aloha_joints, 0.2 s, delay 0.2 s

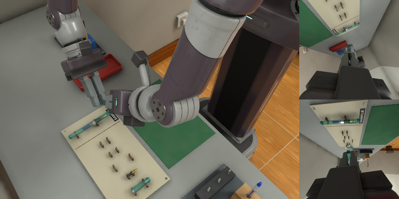R joints 3 67 -1 100 83 44 4, 490 -57 140, 12 68 -72, -98 -2 -18, 11. L joints -3 42 35 85 86 46 -17, 479 4 190, 13 -73 -67, 82 -30 49, 10. Torso joints 822. Base. Camera 644 347 721, -36 -46 -81, -78 62 0
[-0.056, 0.731, 0.604, 1.483, 1.507, 0.807, -0.288, 0.11, 0.052, 1.178, -0.016, 1.748, 1.449, 0.769, 0.076, 0.11, 0.822, 0.000, 0.000, 0.000]

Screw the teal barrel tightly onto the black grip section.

[-0.056, 0.657, 0.748, 1.368, 1.458, 0.808, -1.173, 0.08, 0.049, 1.198, -0.044, 1.697, 1.296, 0.794, 0.229, 0.00, 0.821, 0.000, 0.000, 0.000]
